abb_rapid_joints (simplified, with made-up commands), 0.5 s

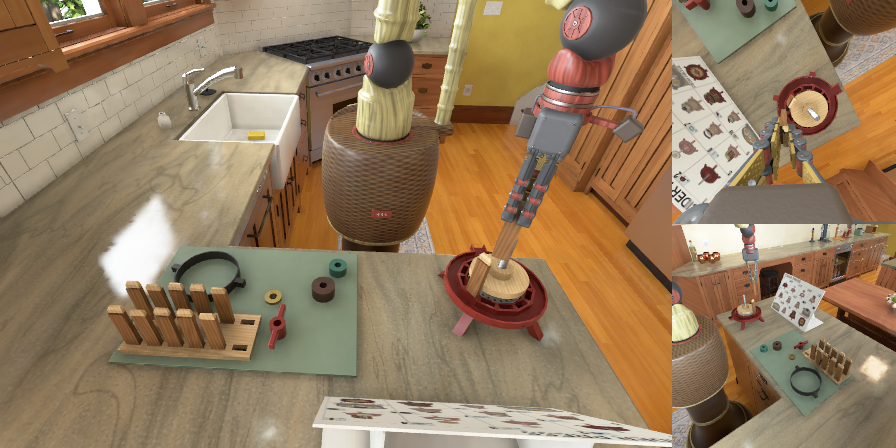R joints -20 7 24 97 -1 51 142, 554 178 318, 1 -1 -100, -86 52 -1, 10. Torso joints 413. Base. Camera 1028 -127 653, -79 -1 -62, -2 100 1
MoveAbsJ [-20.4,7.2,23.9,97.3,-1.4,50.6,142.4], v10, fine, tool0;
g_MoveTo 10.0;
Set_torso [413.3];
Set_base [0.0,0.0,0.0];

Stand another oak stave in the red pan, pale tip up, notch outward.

MoveAbsJ [-21.6,14.3,29.7,96.9,-1.0,38.1,144.0], v300, fine, tool0;
g_MoveTo 0.2;
Set_base [0.0,-0.1,0.0];
